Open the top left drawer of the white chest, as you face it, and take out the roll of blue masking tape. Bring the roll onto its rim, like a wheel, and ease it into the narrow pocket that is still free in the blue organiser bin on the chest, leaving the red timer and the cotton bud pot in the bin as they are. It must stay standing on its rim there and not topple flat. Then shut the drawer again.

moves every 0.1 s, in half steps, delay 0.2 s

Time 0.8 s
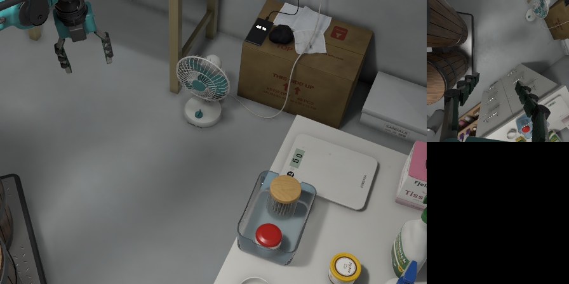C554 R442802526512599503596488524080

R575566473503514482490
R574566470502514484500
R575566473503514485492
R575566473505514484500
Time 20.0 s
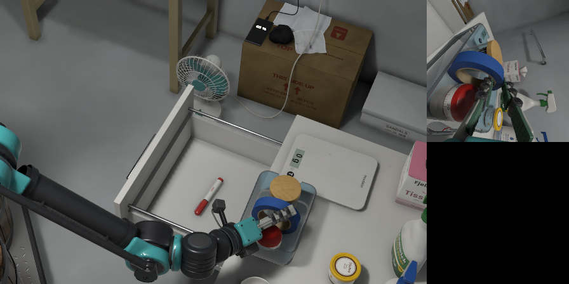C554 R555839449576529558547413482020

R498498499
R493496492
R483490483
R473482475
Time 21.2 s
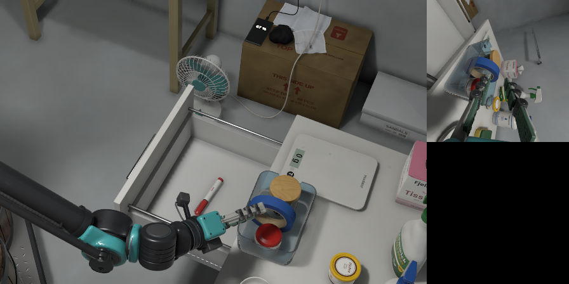C554 R531829446579536549548413487033

R425524574484514501500
R429528577484514501490
R429530577486514502500
R429530577486512502497
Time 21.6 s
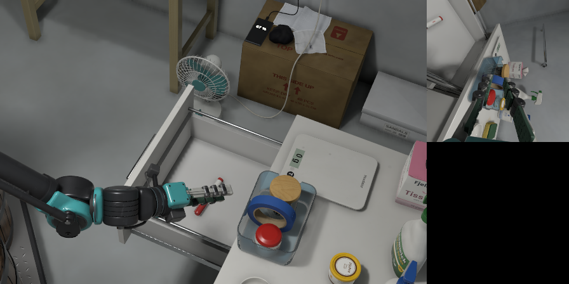C554 R517833459583541538547412492024

R429530577484512501500
R430530578484514501497
R431528576486514502500
R433528575486514502497
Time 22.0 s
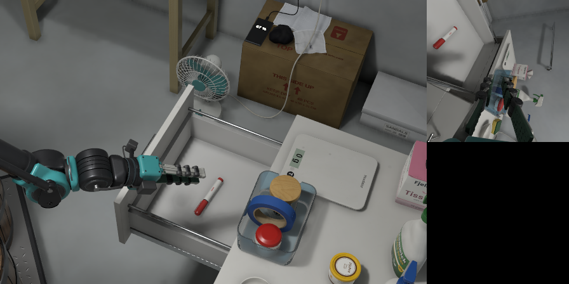C554 R502840476586545525547412497018

R431528573486514502500
R430528575484514501497
R430528575484514501500
R431528576486514502500
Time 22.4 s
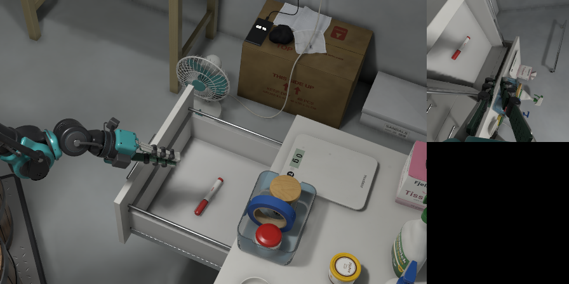C554 R487847492587548511548412501012

R431528576486514502500
R434534576486516502496
R440544575485516504500
R452558572484518505495
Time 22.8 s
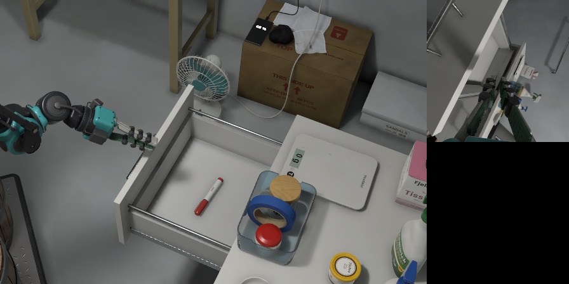C554 R473853509588548496548412505009

R467572565484522505500
R487582555485524507500
R504588542488524509500
R513578527491520508500
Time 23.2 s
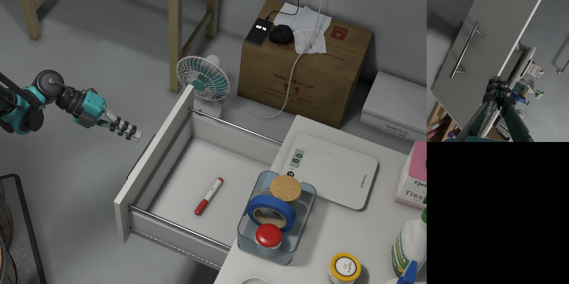C554 R464867524585548478551414508000

R512556514494514505500
R508530506498508503500
R503510502
hold
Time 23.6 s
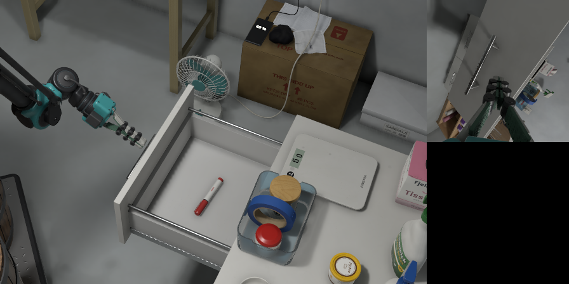C554 R466881529580549465555417506000

hold
hold
hold
R501498498
